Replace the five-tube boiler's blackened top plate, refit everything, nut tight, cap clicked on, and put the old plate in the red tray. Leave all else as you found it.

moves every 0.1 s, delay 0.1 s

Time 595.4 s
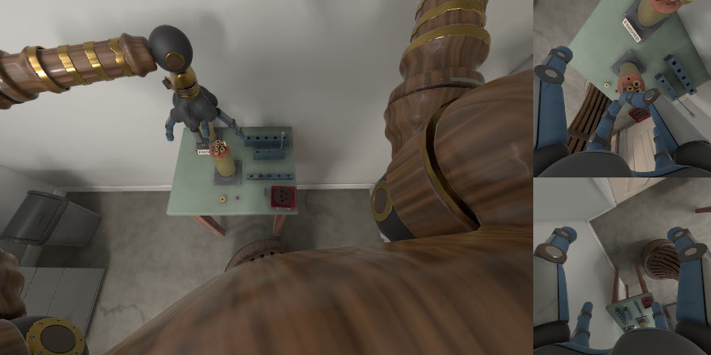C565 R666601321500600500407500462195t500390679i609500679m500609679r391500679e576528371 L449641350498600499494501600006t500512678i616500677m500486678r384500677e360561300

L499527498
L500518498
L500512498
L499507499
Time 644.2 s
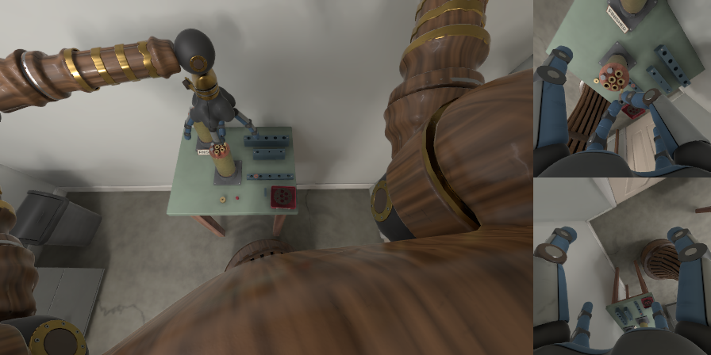C565 R666601321500600500407500462195t500390679i609500679m500609679r391500679e576528371 L462639353500600500498500600006t500512678i616500677m500486678r384500677e368563307

L500502498
hold
hold
hold
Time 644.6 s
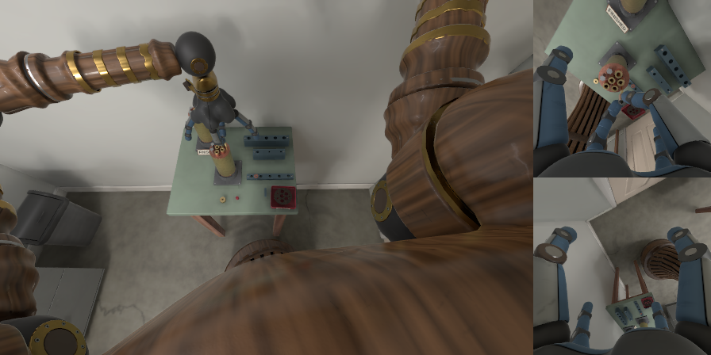C565 R666601321500600500407500462195t500390679i609500679m500609679r391500679e576528371 L462640353500600500498500600006t500512678i616500677m500487678r384500677e368563307

L499504499
L500508498t500485491m499519489
L500512498
L500516497m498516491
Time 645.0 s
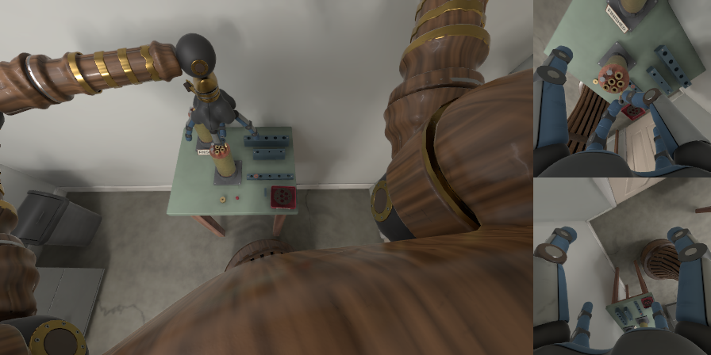C565 R666601322500600500407500462195t500390679i609500679m500609679r391500679e576528371 L462641353500600500498500600006t500513679i616500677m502488676r384500677e368564308

L500519498
L500515499m499519489
L499513498
L499511498
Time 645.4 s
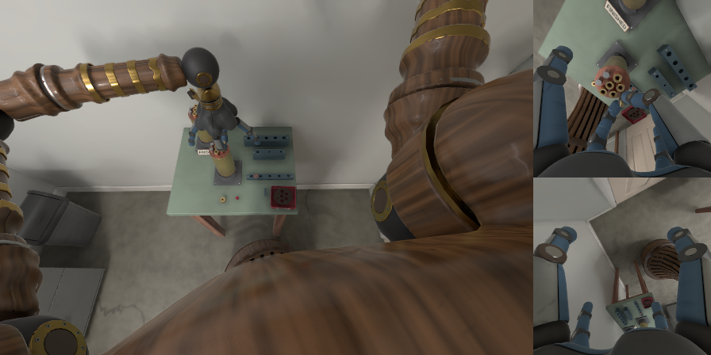C565 R666601321500600500407500462195t500390679i609500679m500609679r391500679e576528371 L462649353500600500498500600006t500512678i616500677m500486678r384500677e368568307

L499508498
L500506498
hold
L499502499t500486491m501520488
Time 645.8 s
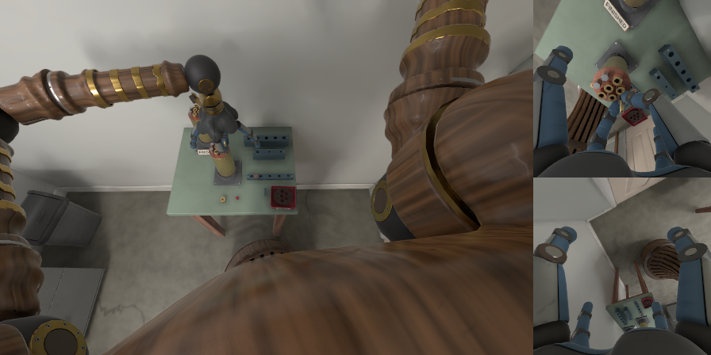C565 R666601321500600500407500462195t500390679i609500679m500609679r391500679e576528371 L462652353500600500498500600006t500511678i616500677m499486678r384500677e368570308

hold
hold
Lt500490494m501515491
L499500498t500496498m500505497
Lt500501500m500499500
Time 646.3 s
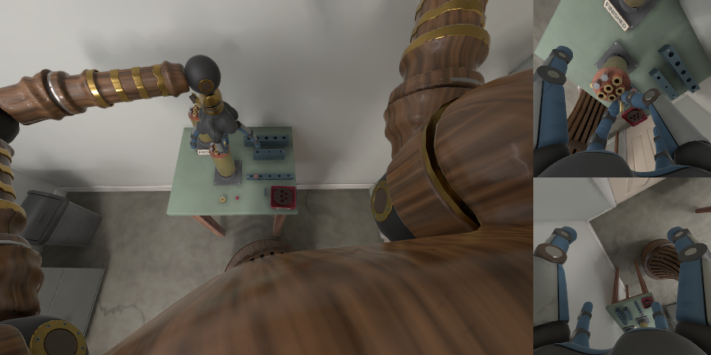C565 R666601321500600500407500462195t500390679i609500679m500609679r391500679e576528371 L462652353500600500498500600007t500512678i616500677m500485678r384500677e368569308

Lt500501500m500499500
Lt500502500m500499500
Lt500503500m500498500
L499500499t500507500i506500497m500495499r494500497
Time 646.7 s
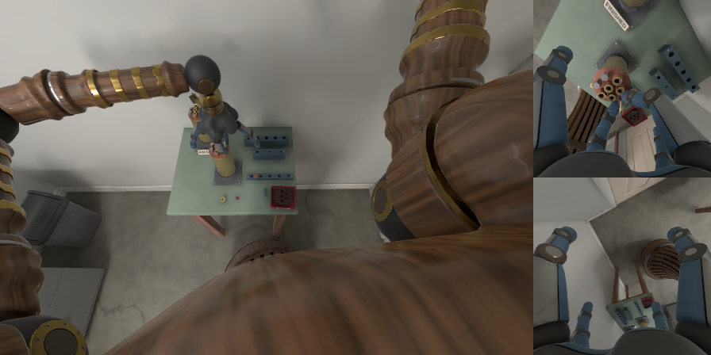C565 R666601321500600500407500462195t500390679i609500679m500609679r391500679e576528371 L462652353500600500498500600010t500513678i616500677m499483679r384500677e368569308

Lt500509501i517500491m500494500r484500491
Lt500510502i520500488m501496500r480500488
Lt500508502i519500487m501499501r480500488
Lt500503501i514500489r484500489
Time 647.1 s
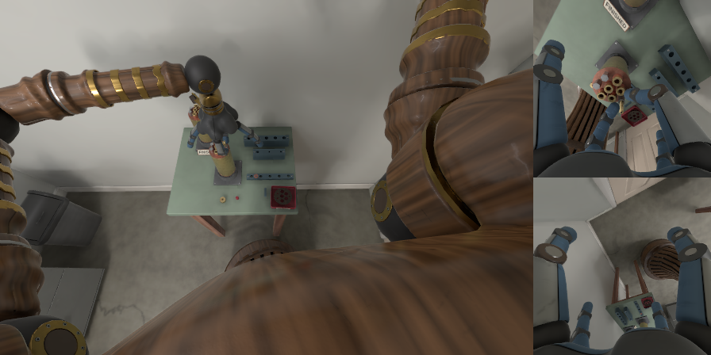C565 R666601321500600500407500462195t500390679i609500679m500609679r391500679e576528371 L462652353500600500498500600025t500523679i634500667m500478679r365500666e368570308

Lt500498500i511500492m500501500r490500492
L499498498r495500495
L499494498i504500497r498500498
L499489498t500499500r495500496
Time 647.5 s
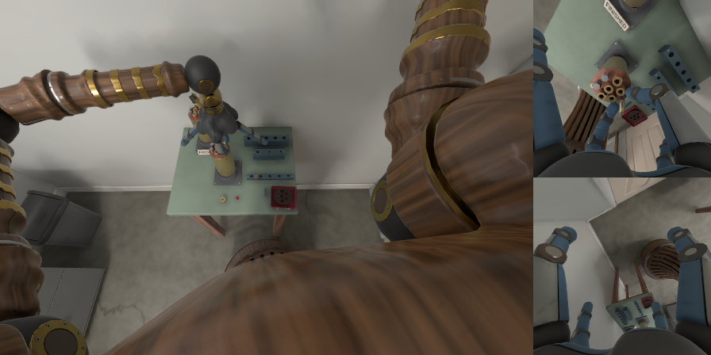C565 R666601321500600500407500462195t500390679i609500679m500609679r391500679e576528371 L462651353500600500498500600023t500521679i645500658m500479679r359500662e368569307

L500481499r495500496
L500475499r496500496
L500478498
L499485498
